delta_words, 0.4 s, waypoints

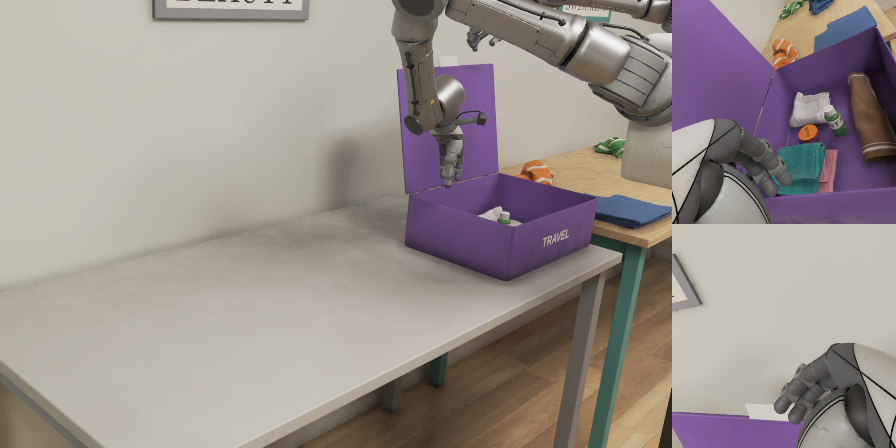R 403 140 2095, -49 65 -58, -70 10 71, 49, tips 13 18 134, 25 84 135, 6 83 135, -11 84 132. L 303 435 1737, 6 100 -1, -27 0 -96, 58, tips 13 -14 134, 24 -88 136, 6 -88 135, -11 -89 131. Base. Camera 667, 2 31 95, 100 -7 0

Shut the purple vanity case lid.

R left 34 up 1 away 15 close 2t500501500i500500500m500499500r500499500 L left 26 up 4 near 31 ccw 2 open 1t501500500i500500500m500501500r500501500 B500500500
